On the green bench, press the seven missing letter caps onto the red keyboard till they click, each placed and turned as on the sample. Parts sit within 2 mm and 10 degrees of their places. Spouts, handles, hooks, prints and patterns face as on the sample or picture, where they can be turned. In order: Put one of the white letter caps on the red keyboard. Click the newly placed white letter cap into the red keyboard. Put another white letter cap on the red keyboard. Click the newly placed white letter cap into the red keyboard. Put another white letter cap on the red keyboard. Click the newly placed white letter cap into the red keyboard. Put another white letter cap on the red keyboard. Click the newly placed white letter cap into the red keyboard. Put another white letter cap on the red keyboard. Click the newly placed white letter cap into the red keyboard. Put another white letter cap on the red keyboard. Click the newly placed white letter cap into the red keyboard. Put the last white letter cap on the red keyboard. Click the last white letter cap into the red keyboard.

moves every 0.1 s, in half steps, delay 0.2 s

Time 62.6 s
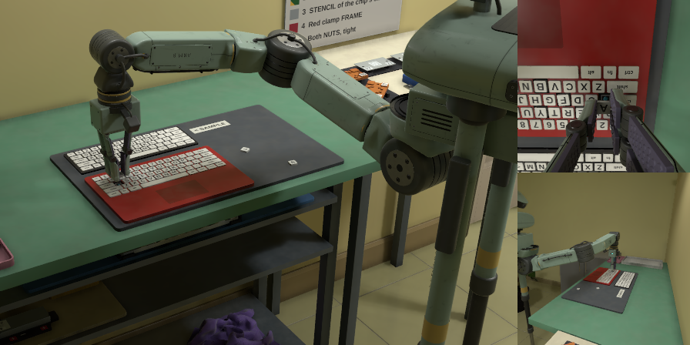C529 R436706623500600500417500444014e518659659

hold
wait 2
R500504500
R500508500
R500508500
R500504500
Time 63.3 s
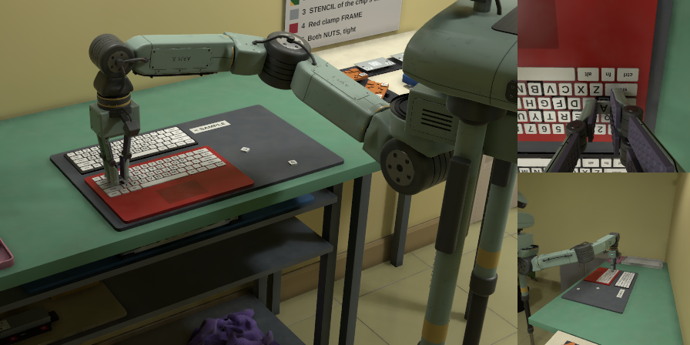C529 R436708623500600500417500444014e518660659

R500502500
R500502500500500500510
R500502500500500500506
hold
hold
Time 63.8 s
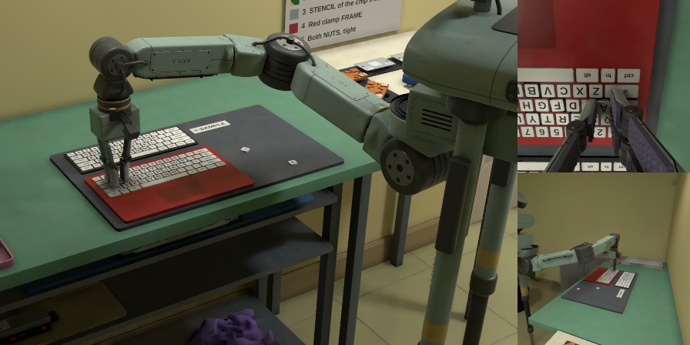C529 R436709623500600500417500444015e518661660

hold
hold
R500496500
R500494500500500500490
R500496500500500500479
hold
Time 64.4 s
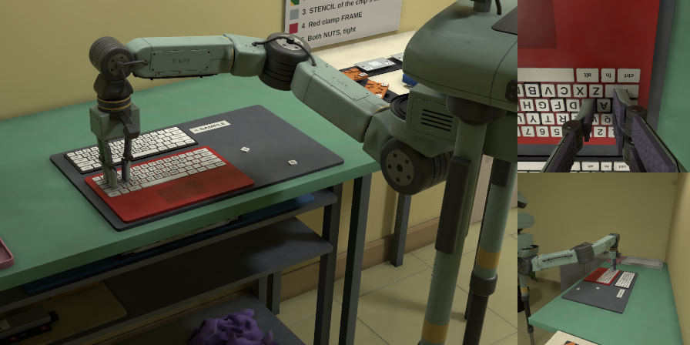C529 R436709623500600500417500444020e518661660

hold
hold
hold
hold
R500506500
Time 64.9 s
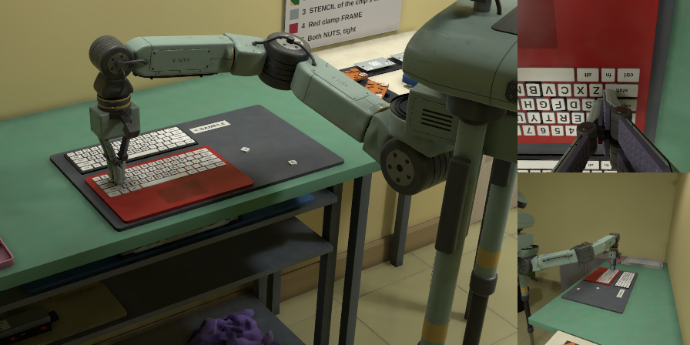C529 R436709623500600500417500444000e518661660

R500512500
R500518500
R500522500
R500524500500500500500
hold
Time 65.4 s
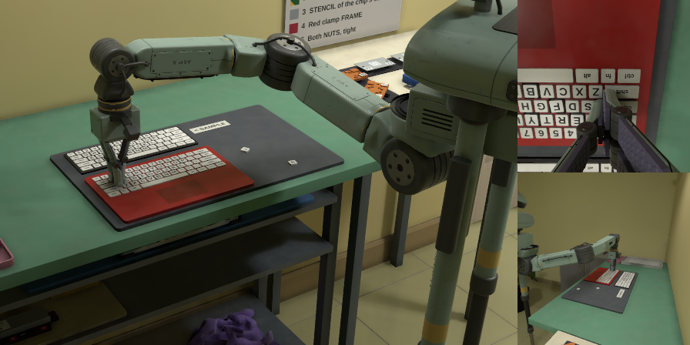C529 R436710623500600500417500444000e518661660

hold
R500500500
R502476501501500498540
R508444503500500500540
R516424505500500500540
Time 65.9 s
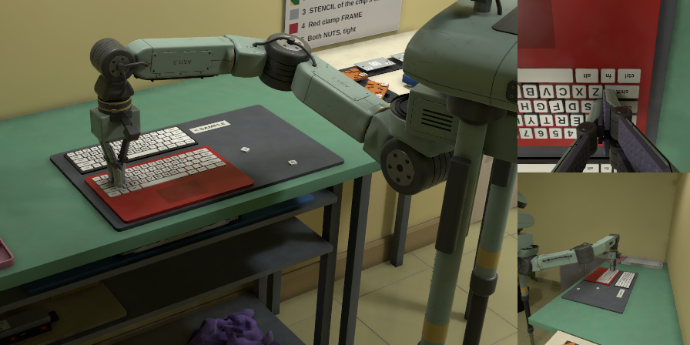C529 R436709623500600500417500444000e518661660

R522420509500500500540
R532416513500500500540
R542422517501500498540
R547434520501500498540
R547450520500500500533
